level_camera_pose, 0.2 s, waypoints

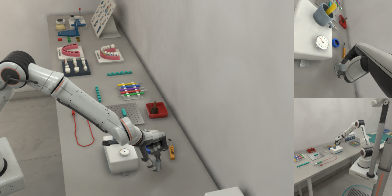R 69 967 1066, 39 92 -10, 33 -4 94, 17, tips 21 39 176, 21 91 178, 10 64 89, -14 60 80, -31 60 72. Base. Camera 1028, 2 52 85, 100 -3 0
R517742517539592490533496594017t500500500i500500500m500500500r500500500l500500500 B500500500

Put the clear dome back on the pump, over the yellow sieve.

R514732519539592491530496595002t502517496i502484495l501500500
